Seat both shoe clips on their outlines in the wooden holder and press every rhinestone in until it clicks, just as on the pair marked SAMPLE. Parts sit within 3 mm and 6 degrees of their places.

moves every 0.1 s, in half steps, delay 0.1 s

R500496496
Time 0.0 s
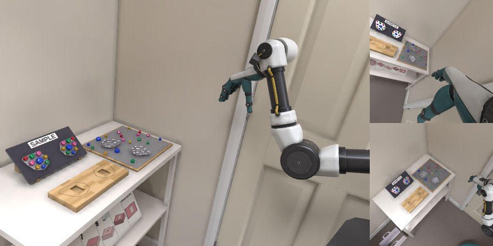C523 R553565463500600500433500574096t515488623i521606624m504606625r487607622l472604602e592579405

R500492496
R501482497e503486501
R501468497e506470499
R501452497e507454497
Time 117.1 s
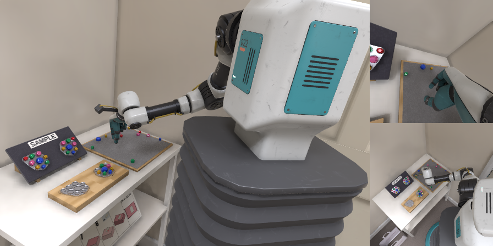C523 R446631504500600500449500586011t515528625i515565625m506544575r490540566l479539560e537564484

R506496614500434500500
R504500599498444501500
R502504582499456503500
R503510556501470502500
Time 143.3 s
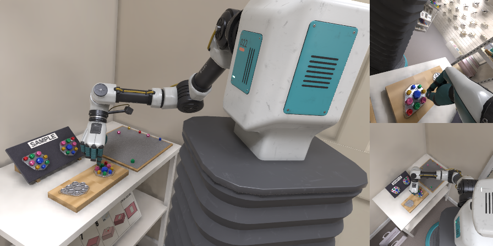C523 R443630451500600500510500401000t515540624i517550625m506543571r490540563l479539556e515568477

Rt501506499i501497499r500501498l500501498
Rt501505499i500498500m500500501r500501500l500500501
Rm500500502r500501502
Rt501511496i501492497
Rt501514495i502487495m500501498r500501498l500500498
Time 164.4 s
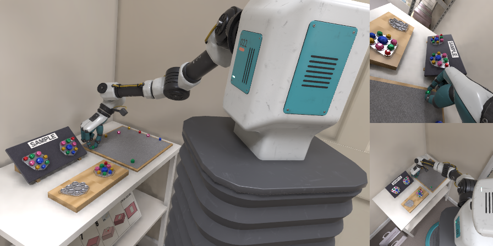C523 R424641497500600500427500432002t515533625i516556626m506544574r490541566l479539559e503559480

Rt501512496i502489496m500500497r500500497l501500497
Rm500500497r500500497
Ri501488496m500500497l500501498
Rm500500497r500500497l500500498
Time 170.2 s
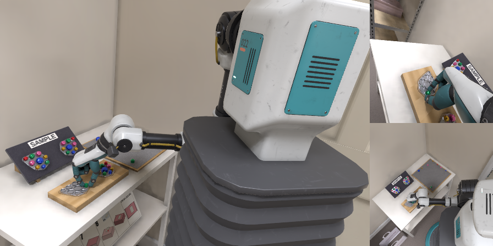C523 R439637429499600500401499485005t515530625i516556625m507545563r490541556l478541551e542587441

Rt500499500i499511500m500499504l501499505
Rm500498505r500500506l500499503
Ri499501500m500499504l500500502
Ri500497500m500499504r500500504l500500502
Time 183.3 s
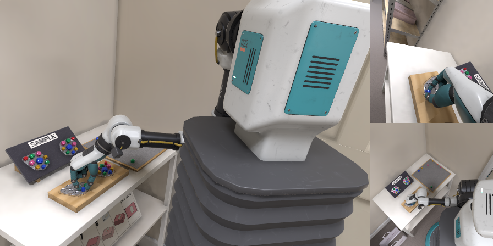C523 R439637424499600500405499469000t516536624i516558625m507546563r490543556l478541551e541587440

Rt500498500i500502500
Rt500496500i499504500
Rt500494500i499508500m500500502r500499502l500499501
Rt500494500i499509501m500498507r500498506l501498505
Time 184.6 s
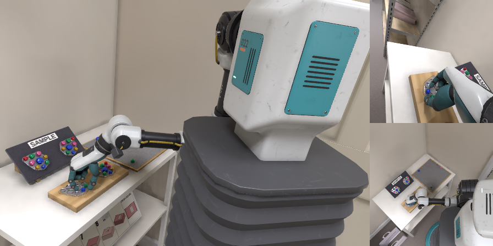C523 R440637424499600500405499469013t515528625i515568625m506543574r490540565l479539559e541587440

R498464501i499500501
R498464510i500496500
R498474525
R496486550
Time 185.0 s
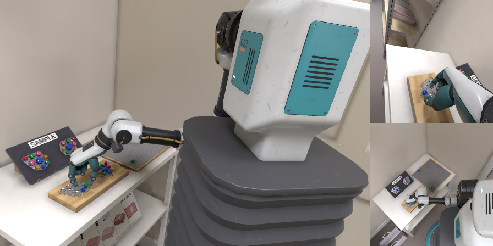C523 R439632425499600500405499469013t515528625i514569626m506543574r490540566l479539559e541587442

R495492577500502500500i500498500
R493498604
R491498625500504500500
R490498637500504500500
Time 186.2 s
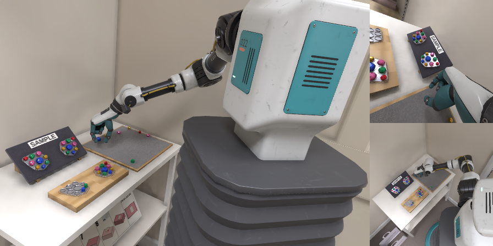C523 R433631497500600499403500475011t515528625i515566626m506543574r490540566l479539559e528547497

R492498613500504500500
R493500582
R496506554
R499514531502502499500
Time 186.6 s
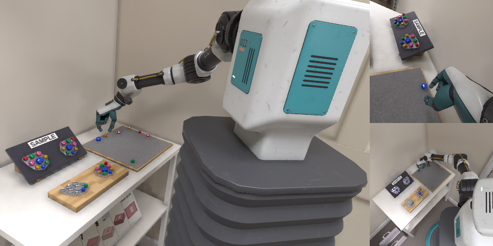C523 R431631521500600499403499478011t515528625i515566626m506543574r490540566l479539559e518547495

R499518518
R501518508
R502516504
hold
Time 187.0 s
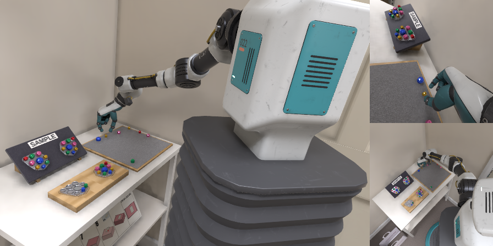C523 R431635527500600500402500478011t515528625i515566626m506543574r490540566l479539559e511551490

R502500495
hold
hold
R503494497
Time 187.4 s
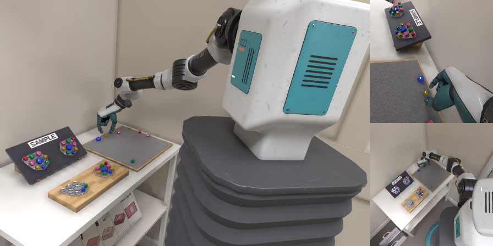C523 R431637527500600500402500478011t515528625i515566626m506543574r490540566l479539559e509552489

hold
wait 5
R506492493
hold
hold
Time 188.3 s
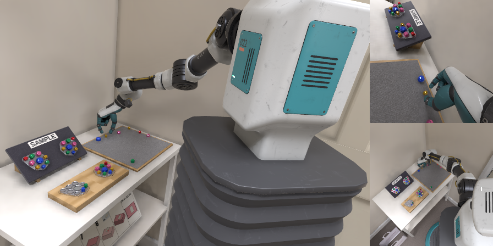C523 R431637527500600500402500478011t515528625i515566626m506543574r490540566l479539559e510552489

R502494495
hold
hold
hold
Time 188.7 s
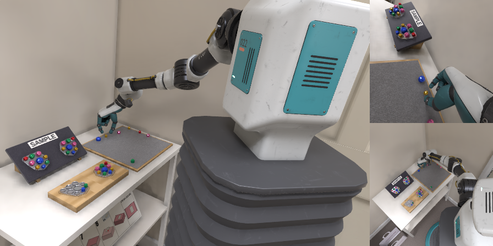C523 R431637527500600500402500478011t515528625i515566626m506543574r490540566l479539559e511551490

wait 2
R500504500
R500514500
R500518496500498500500
R501514493
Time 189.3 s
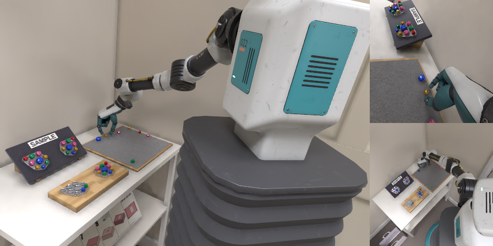C523 R431639527500600500402500478011t515528625i515566626m506543574r490540566l479539559e507552488

hold
hold
hold
hold
hold
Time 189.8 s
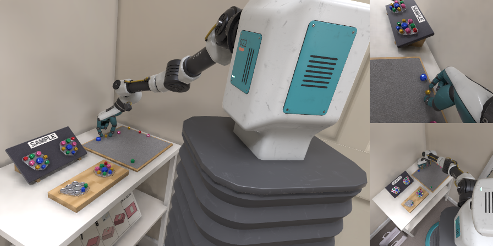C523 R430641527500600500403500478011t515528625i515566626m506543574r490540566l479539559e503553485

hold
R504492494
hold
hold
hold
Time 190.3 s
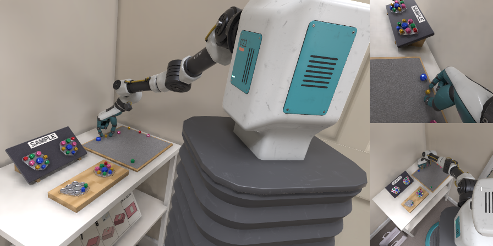C523 R431641527500600500403500478011t515528625i515566626m506543574r490540566l479539559e504553486

Rt500505500i501494500
hold
Rt500505500i501493500
Rt500505500i501494500
Rt500505500i501494500
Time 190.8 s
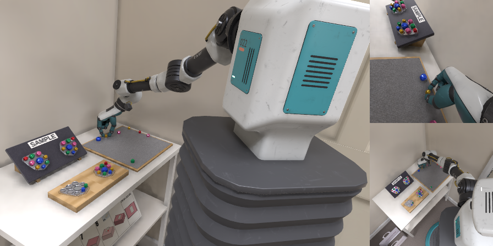C523 R431641527500600500403500478003t515533625i516559626m506544574r490540566l479539559e504553486

Rt500502499i500497499
Rt500506498i500493497m500500499r500501499
Rt501510496i502489495m500500497r500500497l500500498
Rt501512496i502488496l501500497
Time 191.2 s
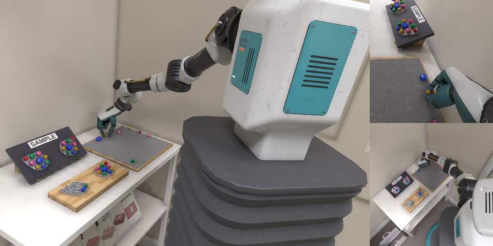C523 R431641527500600500403500478001t515534625i516557626m506544574r490540565l479539559e504553486

Rt501512496i502489496m500500497r500500497
R504494494m500500497r500500497l501501497
Rm500500497r500500497
hold
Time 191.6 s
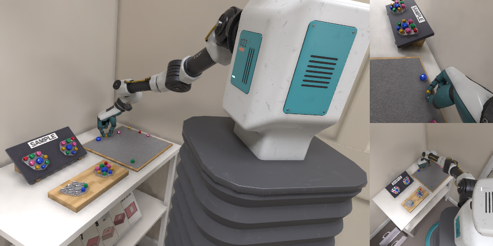C523 R431641527500600500403500478000t515535624i516556625m506544570r490540561l479539555e504553486

Rm500500497r500500497l500500498
hold
R503492497
R503484497m500500497r500501498l500501498
R504476494
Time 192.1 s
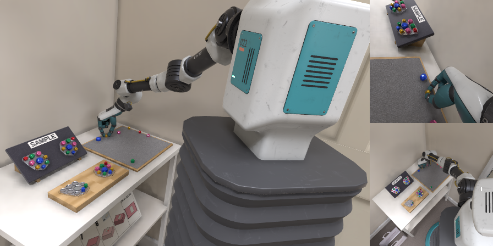C523 R431641527500600500403500478000t515535624i516556625m506544566r490540558l479540553e504553486

R504468489500498500500
R504466485500496500500m500501498r499501499l500501499
R503464477500490500500
R504466461500484500500
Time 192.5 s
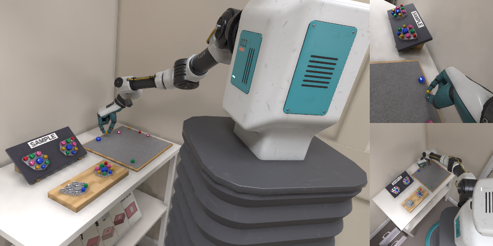C523 R431636526500600500403500476001t515535624i516556625m506544564r490541557l479541551e510551490

R503470435500472500500r500502499
R506476407498460501500
R507484380498446501500
R508490362500436500500
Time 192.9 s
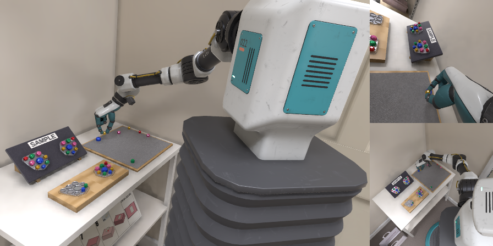C523 R432631512500600500411500455001t515535624i516556625m506545563r490543556l478541551e517547495

R505496353500430500500
R504496351500430500500
R503496353500430500500
R504496351499430498500
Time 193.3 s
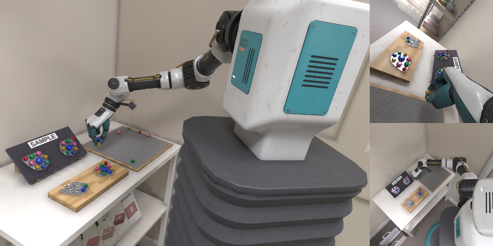C523 R433630487500600500436500423001t515535624i516556625m506545563r490543556l478541551e519551493

R504496351499430498500
R505496353500432500500
R505498353500432500500
R507498356499432498500
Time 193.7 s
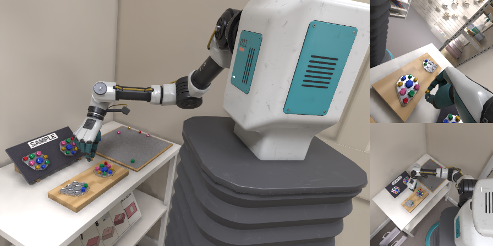C523 R435630454499600501485500401001t515535624i516556625m506545563r490543556l478541551e514565479

R506496363499436498500
R504496379499444498500
R504496403500454500500
R504498428500466500500
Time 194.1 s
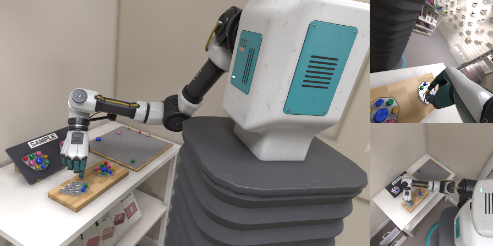C523 R436630429500600500526500404001t515535624i516556625m506545563r490543556l478541551e505577455

R503504454502478499500
R503514472502488499500t502511496
R503520488
R505524496
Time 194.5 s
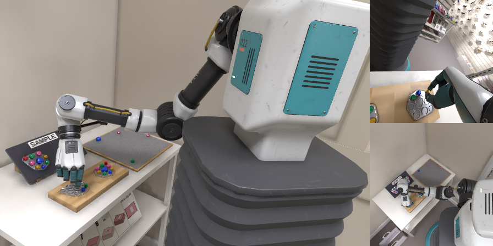C523 R436632420500600500539500408001t515535624i516556625m506545563r490543556l478541551e501579443

R502514499500500500500
hold
R501498497
hold
hold
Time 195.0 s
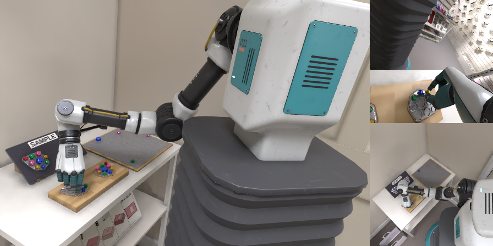C523 R436635420500600500540500408001t516535624i516556625m506545563r490543556l478541551e501580441

hold
hold
R501500502
R499500503
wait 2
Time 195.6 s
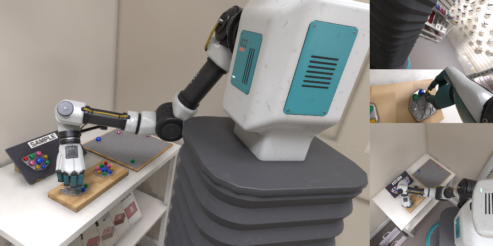C523 R436636420500600500540500408001t516535624i516556625m506545563r490543556l478541551e501580441

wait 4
R499500498
R499502498
R498502496
R501502497
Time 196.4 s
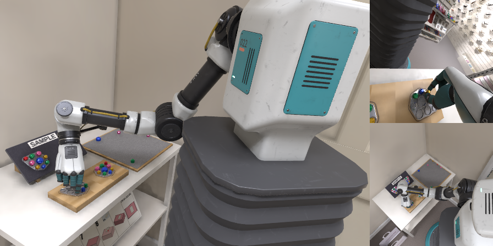C523 R435636420500600500540500408001t516535624i516556625m506545563r490543556l478541551e500579441

hold
R504500498
hold
hold
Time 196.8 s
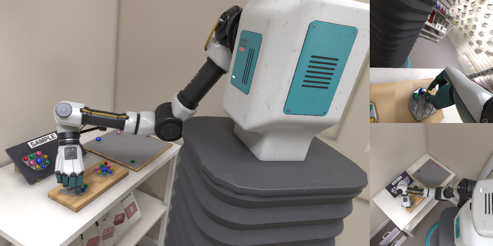C523 R435637420500600500540500408001t516535624i516556625m506545563r490543556l478541551e500579441

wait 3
Rt501506498i501494498
Rt500501500i500499500
Rt500498500i500502500
Rt500496500i499504500
Rt500494500i499508500m500500502r500499502l500499501
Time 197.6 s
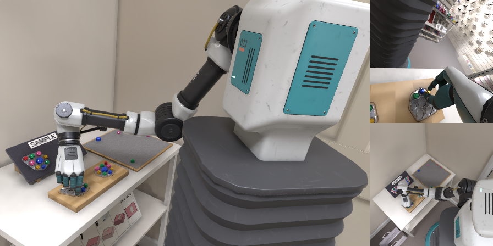C523 R435637420500600500540500408003t515533624i516558626m506545563r490543556l478541551e500580441

Rt500494500i499507500m500501504r500498506l500498505
Rt500498501m500499504r500499504l500499504
Rm500498507r500497504
Rt500501500m500499506r500499505l501499504
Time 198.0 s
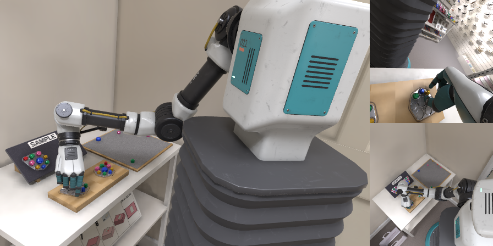C523 R435637420500600500540500408013t515527624i515565626m506545566r490541560l478540555e500580441

Rm500501504l501499504
Rm500500502r500501503l501499504
Rm500500502r500500502
Rr500500501l500500501
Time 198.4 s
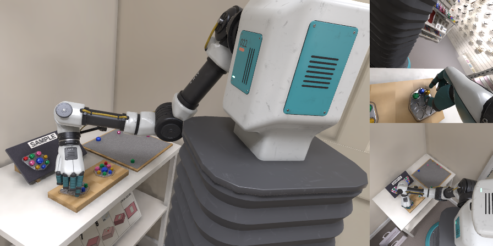C523 R435637420500600500540500408012t515528624i515566626m506544572r490540565l479539558e500580441

R501494497t500495500i500504500m500500502
R501480497
R501464502
R500464513500506500500
R498474529500514500500
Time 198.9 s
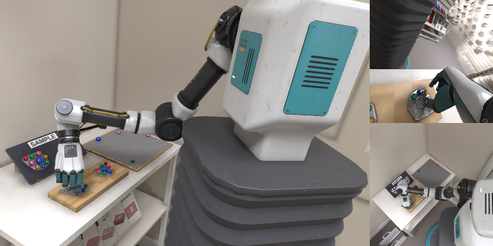C523 R435634420500600500540500408018t515524624i515569626m507544574r490540566l479539560e501579441

R497486556500526500500
R495494581500538500500
R493496609498552501500
R489498626498560501500
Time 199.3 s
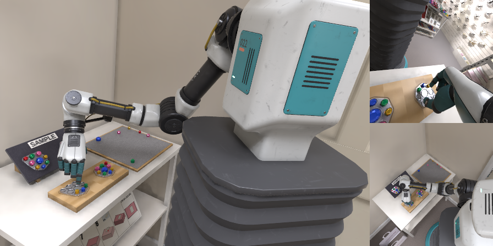C523 R434631431500600501524501403018t515524624i515570626m507544574r490540566l479539560e504577453

R488496642500566500500
R487496645500570500500
R487496645500570500500
R488498646501570502500
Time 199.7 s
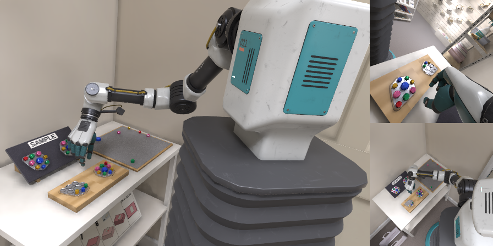C523 R431631457500600500481500402018t515524624i515570626m507544574r490540566l479539560e510567475

R488498646501570502500
R486498647501570502500
R485496645500568500500
R488498642500566500500
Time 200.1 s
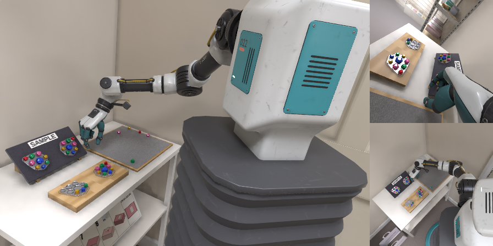C523 R429631483500600500442500419018t515524624i515570626m507544575r490540566l479539560e513555488

R491502621503558501500
R493508591503546501500
R495516557502528499500
R499520531502516499500
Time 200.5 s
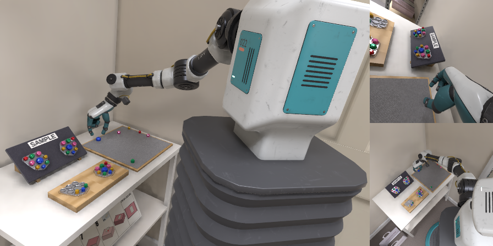C523 R425632512500600499412499453018t515524624i515570626m507544575r490540566l479539560e510552489

R499522512502508499500
R502518504
R501508497500502500500
R502500495
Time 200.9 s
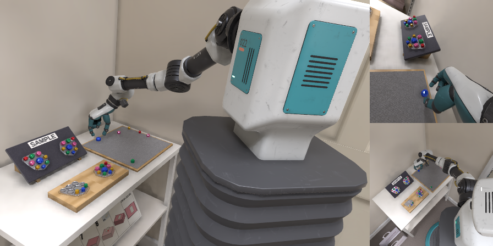C523 R425637517500600499408500461018t515524624i515570626m507544575r490540566l479539560e503553485

hold
hold
hold
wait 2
R506492493
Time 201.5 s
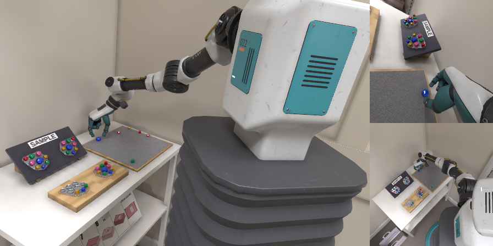C523 R425637517500600499408500461018t515524624i515570626m507544575r490540566l479539560e502554484

hold
hold
hold
R502494495
hold
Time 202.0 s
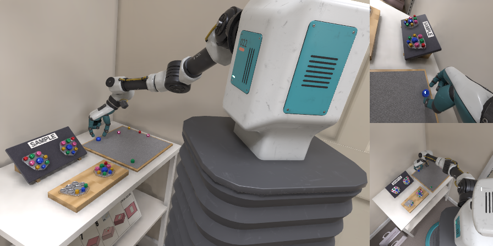C523 R425637517500600500408500461018t515524624i515570626m507544574r490540566l479539560e504554485

hold
hold
R502504499
R502514499
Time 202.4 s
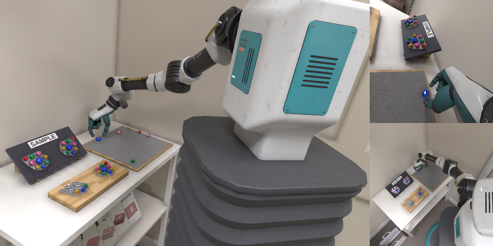C523 R425637517500600500408500461018t515524624i515570626m507544574r490540566l479539560e504554485

R500518496
R501512493
hold
hold
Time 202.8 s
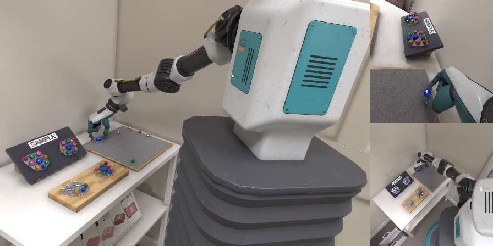C523 R424641517500600499408500461018t515524624i515570626m507544575r490540566l479539560e495553480

hold
hold
R505494496
Rt500506500i500494500
